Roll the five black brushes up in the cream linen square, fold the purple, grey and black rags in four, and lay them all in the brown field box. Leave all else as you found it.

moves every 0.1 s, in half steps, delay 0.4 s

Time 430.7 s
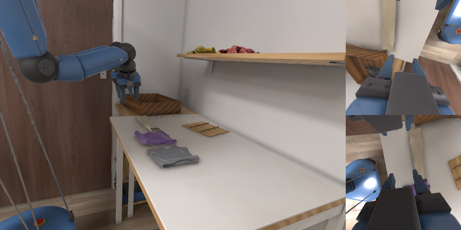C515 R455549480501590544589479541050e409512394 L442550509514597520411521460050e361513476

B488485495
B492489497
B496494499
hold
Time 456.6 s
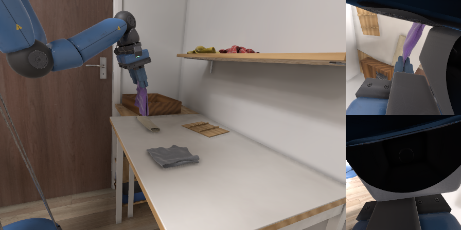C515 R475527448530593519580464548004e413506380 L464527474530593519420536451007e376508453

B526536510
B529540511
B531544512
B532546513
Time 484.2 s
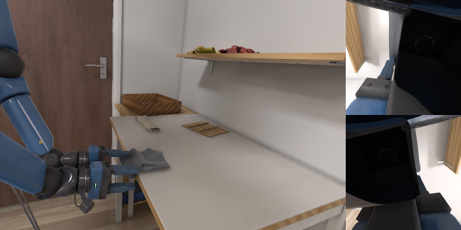C515 R480590387589515543514401507044e413514322 L468590413589515543487599493046e377513403

hold
R500500500
hold
hold
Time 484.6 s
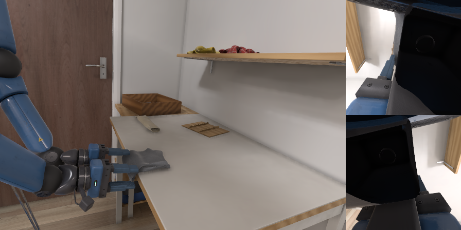C515 R480589387589515543514401507044e412514319 L468589413589515543486599493045e373514404

hold
R501498503501502498500 L499498502501500498505
L498496504
R502496505501500498500 L498496504503500499500
R500496504 L498498504503500499511
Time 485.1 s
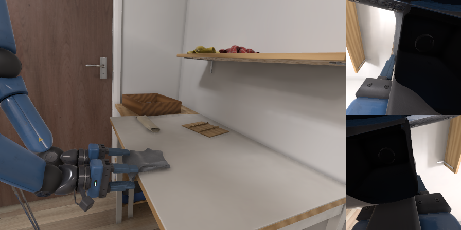C515 R480589387589515543514401507044e412514319 L468589413589515543486599493045e373514404

R500494504 L501494503
R497492501 L503492504
R495490497
R493488496
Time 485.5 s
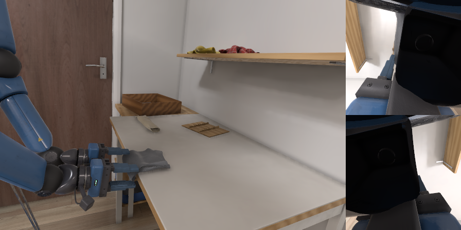C515 R480588388589514543513401506044e412514320 L468588414589514543487599494045e373514404

R494488499
R493490496500500500497
R493490496
R495490497
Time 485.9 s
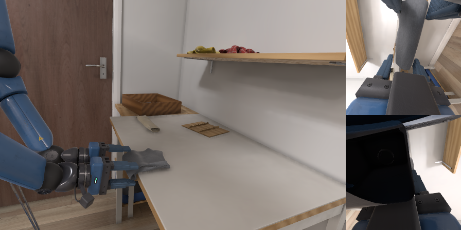C515 R480587388589514543512401506044e411514318 L468587414589514543487599495056e372514405

R496490498
R496492498500500500488
R496494498
R496496498
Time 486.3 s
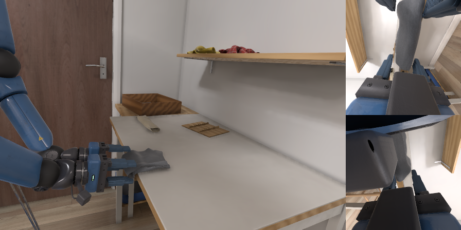C515 R478584387589514543513401506042e410515314 L468587414589514543487599495056e372514405

hold
R498498499501500498485
R498500499
R498504499500500500500
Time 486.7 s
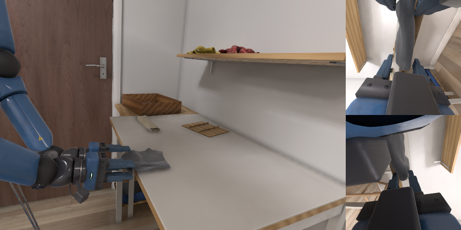C515 R477583387589514543513401506029e409515311 L468587414589514543487599495056e372514405

R498506499
R498506499500500500492
R500506500500500500492
R500506500
